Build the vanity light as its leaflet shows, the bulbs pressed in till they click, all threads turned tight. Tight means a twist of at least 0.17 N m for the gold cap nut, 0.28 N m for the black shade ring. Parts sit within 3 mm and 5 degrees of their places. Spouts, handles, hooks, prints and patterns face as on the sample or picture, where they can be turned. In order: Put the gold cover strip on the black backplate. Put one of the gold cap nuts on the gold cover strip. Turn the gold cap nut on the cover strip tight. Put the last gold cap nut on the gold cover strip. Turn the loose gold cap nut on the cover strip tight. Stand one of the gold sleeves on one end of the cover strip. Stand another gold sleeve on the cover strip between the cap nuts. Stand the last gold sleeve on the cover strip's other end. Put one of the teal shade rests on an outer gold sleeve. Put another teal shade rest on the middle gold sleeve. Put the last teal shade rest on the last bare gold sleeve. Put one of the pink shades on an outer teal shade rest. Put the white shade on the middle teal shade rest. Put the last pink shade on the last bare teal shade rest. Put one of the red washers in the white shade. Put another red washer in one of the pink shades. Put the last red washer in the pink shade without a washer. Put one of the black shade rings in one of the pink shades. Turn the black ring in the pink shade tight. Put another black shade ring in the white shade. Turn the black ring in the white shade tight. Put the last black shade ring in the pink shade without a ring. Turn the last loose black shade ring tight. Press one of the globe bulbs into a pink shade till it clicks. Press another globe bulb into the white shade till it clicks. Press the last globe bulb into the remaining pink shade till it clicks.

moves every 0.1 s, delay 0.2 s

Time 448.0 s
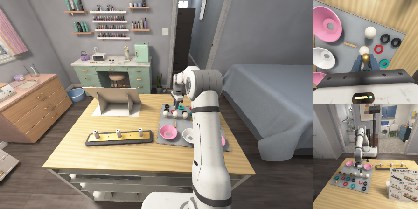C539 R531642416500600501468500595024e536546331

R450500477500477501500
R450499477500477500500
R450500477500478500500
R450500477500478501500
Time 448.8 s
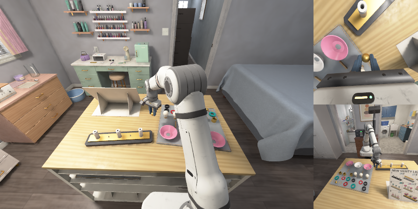C539 R486641396500600501413500549024e515539319

R450500477500478501500
R450499478500478501500
R450500478500477500500
R450500478500477500500
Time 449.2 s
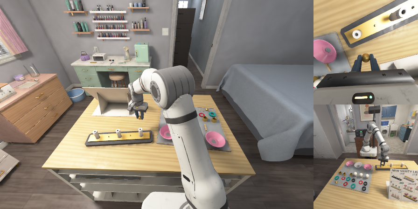C539 R468641387500600500402500522024e508539316

R451500477500478501500
R452499478500478501500
R453500478499478500500
R455501480499478500500
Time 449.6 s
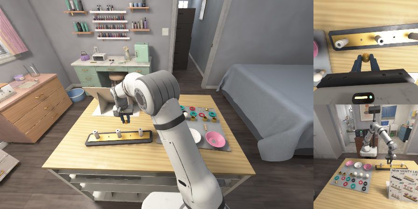C539 R447641377500600501401500489024e498541312

R458503482500478501500
R465507484500480501500
R472510487500484500500
R483510492500489500500
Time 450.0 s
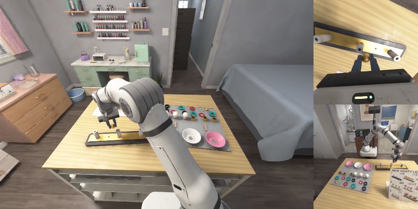C539 R425642367500600500411500454024e486546310

R493508497500494501500
hold
R500501500500500500500
hold
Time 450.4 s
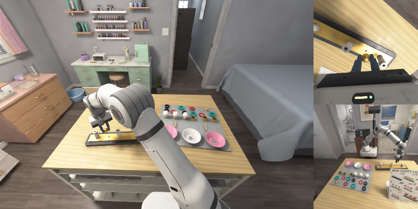C539 R419646365500600500419500442024e483549309

hold
R499509503
R496519505
R496528505
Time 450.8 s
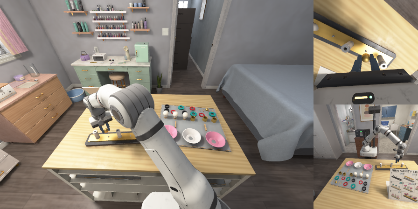C539 R419646365500600500419500442024e483549310

R498529503
R500525500
R500518500
R500512500
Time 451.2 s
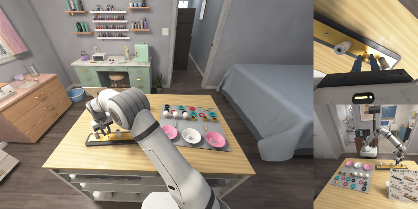C539 R418656366500600500419500442024e480554313

R501507500500504500500
R500503499500523500500
R500501499500544500500
R500500500500555500500
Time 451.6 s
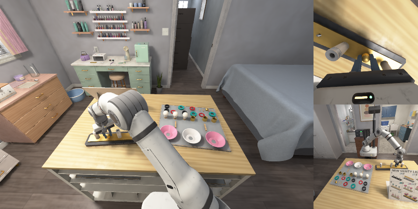C539 R418663366500600500415500447023e478557314

R500500500500557500504
R500500500501557500500
R500500500501556500500
R500500500500556500500
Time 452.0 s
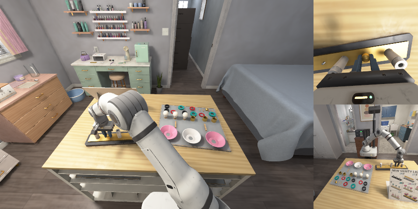C539 R418663366500600500401500512022e478557314

R500500500500557500500
R500500500500557500500
R500500500500557500500
R500500500500557500500
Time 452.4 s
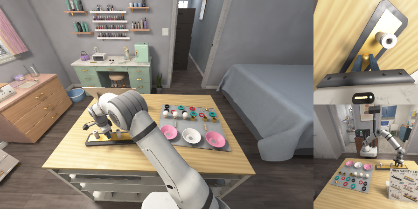C539 R418663366500600500442500581022e478557314

R500500500500557500500
R500500500500557500500
R500500500500557500500
R500500500501557500500
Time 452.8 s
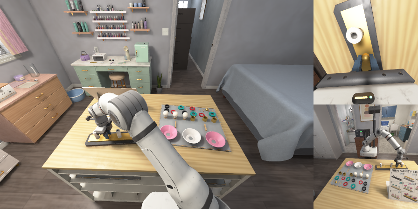C539 R418663367500600500521500598022e478557314

R500500500501557500500
R500500500500557500500
R500500500500557500500
R500500500500557500500
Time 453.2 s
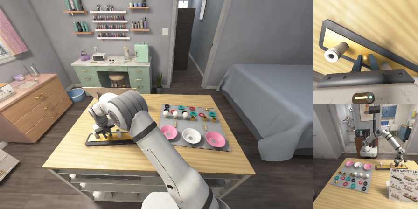C539 R418663367500600500587500550022e478557314

R500500500500557500500
R500500499500557500500
R500500499500557500500
R500500499500557500500
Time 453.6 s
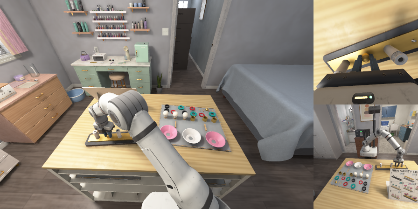C539 R418663367500600500592500460022e478557314

R500500499500557500500
R500500499500557500500
R500500499500558500500
R500500499500558499500
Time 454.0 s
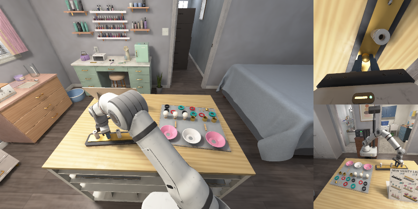C539 R418663367499600500541500409022e478557314

R500500499500553499500
R500500500500533500500
R500500500500513500500
hold
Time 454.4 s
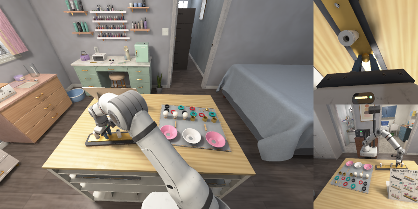C539 R418663366500600500462500408022e478557314

hold
R500500500500500500510
hold
hold
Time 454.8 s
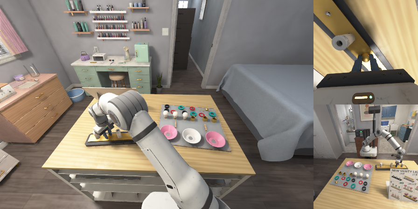C539 R418663366500600500451500413022e478557314

hold
R500500500500496500500
R500500500500477500500
R500500500500456500500
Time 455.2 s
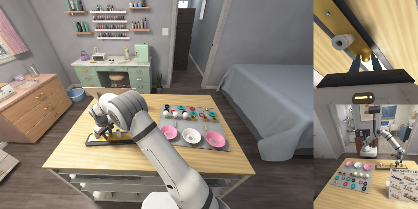C539 R418663366500600500452500413032e478557314

R500499499500445500500
R500499499500443500500
R500500500500443500500
R500500500499443500500
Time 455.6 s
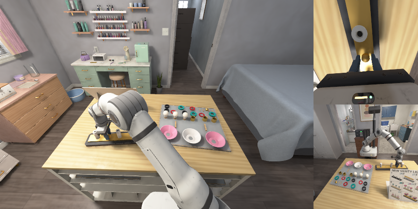C539 R418663366500600500523500403032e478557314

R500500500499443500500
R500500500500442500500
R500500500500442500500
R500499500500443500500
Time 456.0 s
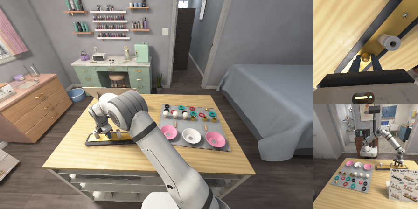C539 R418663366500600500588500452032e478557314

R500499500499443500500
R500500500499443500500
R500500500500443500500
R500500500500443500500
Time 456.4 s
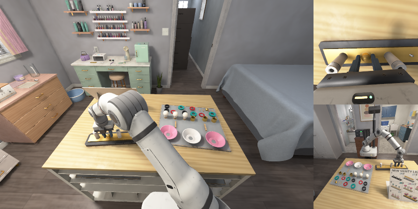C539 R418663366500600500594500533032e478557314

R500499500500443500500
R500500500500443500500
R500500500500443500500
R500500500500443500500
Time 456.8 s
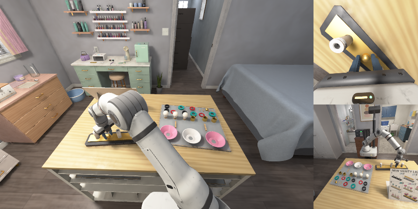C539 R418663366500600500548500588032e478557314

R500500500500442500500
R501500500500442500500
R500500499500443500500
R500499500500443500500
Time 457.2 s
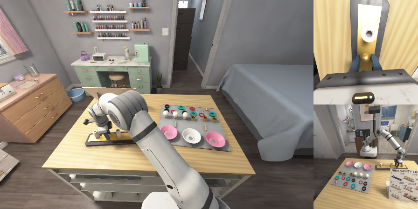C539 R418663366500600500467500594032e478557314

R500500500500443500500
R500500500500443500500
R500500500500443500500
R500499500500443500500
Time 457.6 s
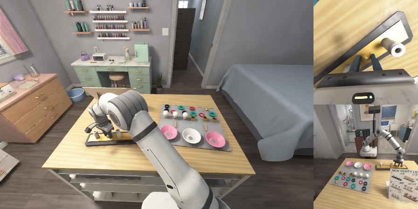C539 R418663366500600500408500539032e478557314

R500499500500443500500
R500500500500446500500
R500500500500466500500
R500500500500487500500
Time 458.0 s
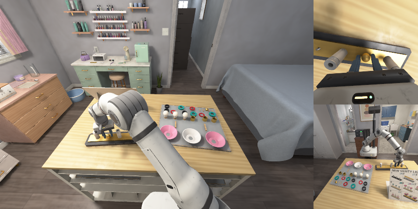C539 R418663366500600500409500458032e478557314

hold
R500500499500500500486
hold
hold
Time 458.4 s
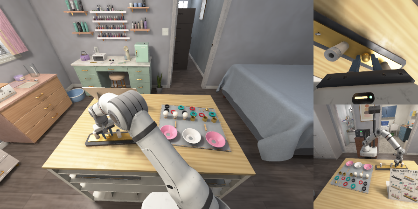C539 R418663367500600500420500440032e478557314

hold
hold
R500499500500500500493
hold
R500499500500500500504
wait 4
R500499500500524500500
R500500500500547500500
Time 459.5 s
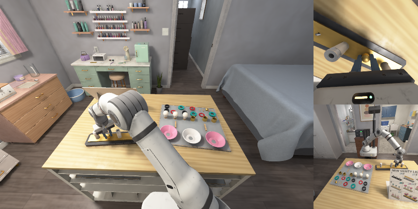C539 R418663366500600500420500440024e478557314

R500500500500556500500
R500500500500557500500
R500500500500557500500
R500500500500557500500
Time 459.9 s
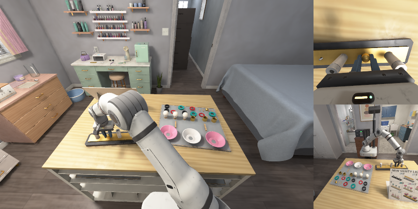C539 R418663366500600500400500500024e478557314

R500500500500557500500
R500500500500558500500
R501500500500558500500
R501500500500557500500
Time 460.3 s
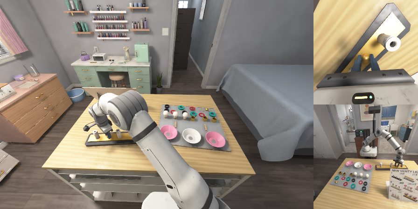C539 R418663366500600500441500581024e478557314

R501500500500557499500
R501500500500557499500
R501500499500557500500
R501500499501557500500
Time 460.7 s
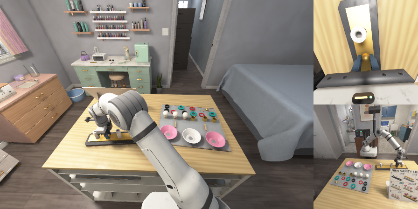C539 R418663367500600500510500599024e478557314

R501500499500557499500
R501500499500557499500
R501500499500558500500
R500500499500558500500
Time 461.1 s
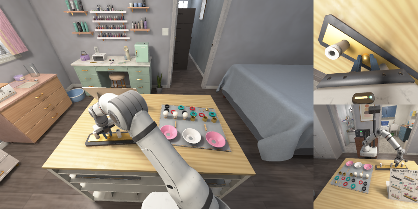C539 R418663367500600500586500550024e478557314

R500500499500557500500
R500500499500557500500
R500500499500557500500
R500500499500557500500
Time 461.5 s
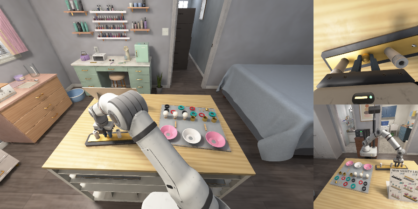C539 R418663367500600500598500479024e478557314

R500500499500557500500
R500500499500557500500
R500500499500557500500
R500500499500557500500
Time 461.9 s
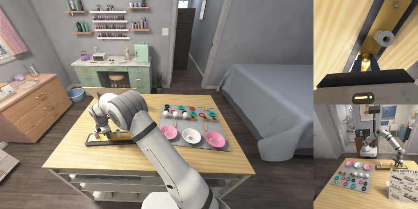C539 R418663367500600500541500409024e478557314

R500500499500558500500
R500500499500554499500
R500500500500534499500
R500500500500513500500
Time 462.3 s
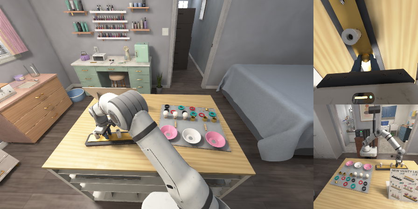C539 R418663366499600500469500405024e478557314

hold
hold
hold
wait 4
R500501500500500500510
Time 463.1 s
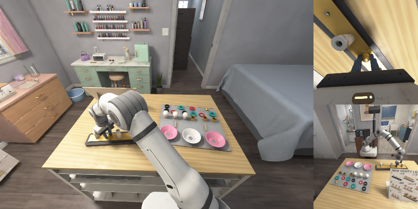C539 R418663366500600500451500413024e478557315

R500501500500500500509
hold
hold
R500499500501487500500
R500499500500465500500
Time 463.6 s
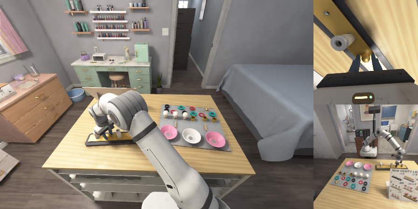C539 R418664366500600500451500413033e478557315

R499499500500449500500
R500500500500444500500
R500500500500443500500
R500500500499443500500
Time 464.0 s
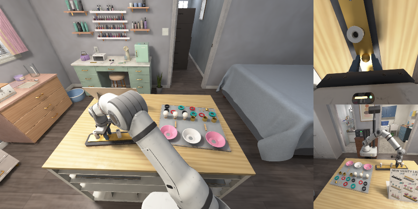C539 R418663367500600500502500400033e478557314

R500500500499443500500
R500500500500443500500
R500499500500442500500
R500499499500442500500
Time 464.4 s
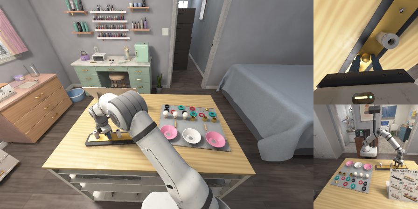C539 R418664367500600500575500434033e478557315

R500500500500443500500
R500500500500443500500
R500500500499443500500
R500500500499443500500
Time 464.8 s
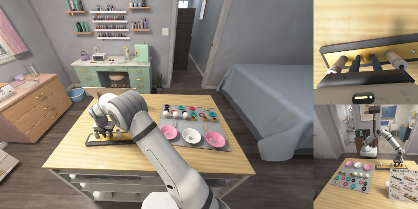C539 R418663367500600501599500513033e478557314

R500500500500443500500
R500500500500443500500
R500499499500443500500
R501500500500443500500
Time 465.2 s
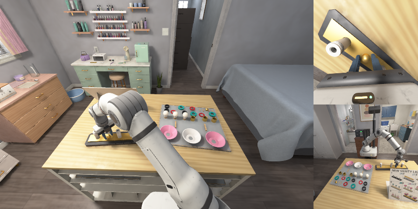C539 R418664367500600500557500582033e478557315

R500500500500442500500
R500500500500442500500
R500500500500443500500
R500499500500443500500
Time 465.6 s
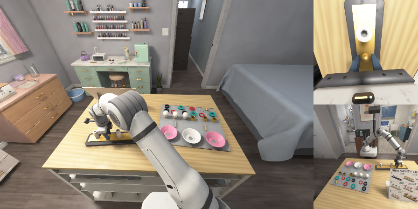C539 R418664367500600500477500597033e478557315

R500499500500443500500
R500500500500443500500
R500500500500443500500
R500500500500443500500
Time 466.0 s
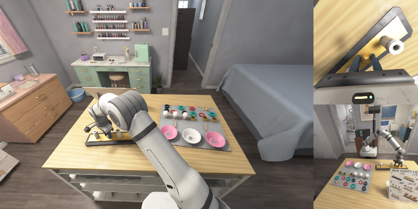C539 R418663367500600500408500539033e478557314

R500500499500443500500
R500500499500443500500
R500499500500455500500
R500499500500477500500
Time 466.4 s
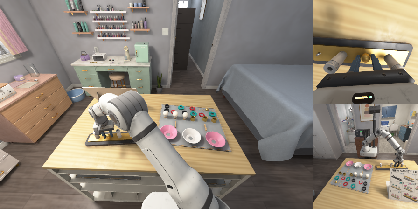C539 R418664366500600500409500458033e478557314

hold
hold
R500500500500501500485
hold
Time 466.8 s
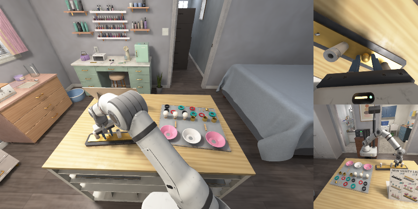C539 R418663366500600500420500440033e478557314

hold
hold
R500500500
hold
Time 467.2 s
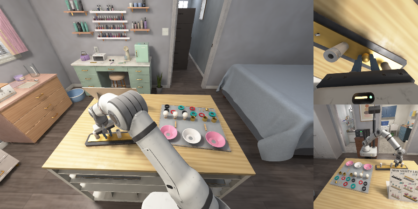C539 R418663367500600500419500441022e478557314

R500500500500500500495
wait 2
R500500500500523500500
R500500500500546500500
R500500500500556500500
R500500500500557500500
R500500500500557500500
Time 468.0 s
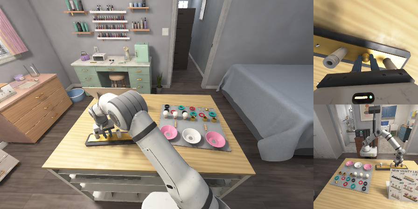C539 R418663367500600500402500479022e478557314

R500500500500557500500
R500500500500557500500
R500500500501558500500
R500500500501558500500
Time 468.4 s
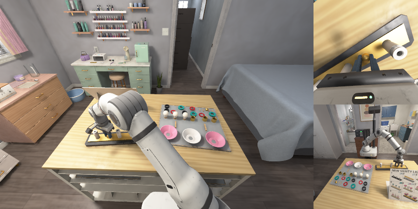C539 R418663367500600500413500550022e478557315

R500500500500557500500
R500500500500557500500
R500500500500557500500
R500500500500557500500
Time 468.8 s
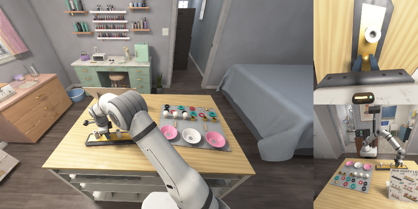C539 R418663367500600500479500598022e478557314

R500500500500557500500
R500500500501557500500
R500500500501557500500
R500500500500558500500
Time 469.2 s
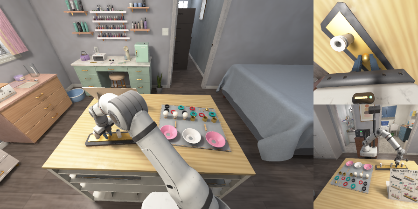C539 R418664367500600500567500574022e478557315

R500500500500558500500
R500500500500557500500
R500501500500557500500
R500501500500557500500
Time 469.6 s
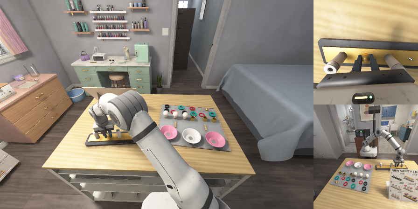C539 R418664367500600500599500510022e478557315

R500501500500557500500
R500501500500557500500
R500501500500558500500
R500501500500558500500
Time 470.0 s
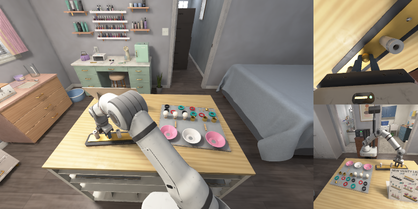C539 R418664367500600500567500426022e478557315

R500501500500557499500
R500501500500557499500
R500501500500553500500
R500501500501534500500
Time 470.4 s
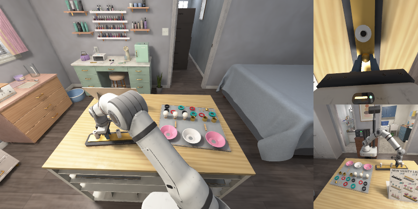C539 R418664367500600500489500401022e478558315

R500501500501513500500
hold
hold
R500501500500500500510
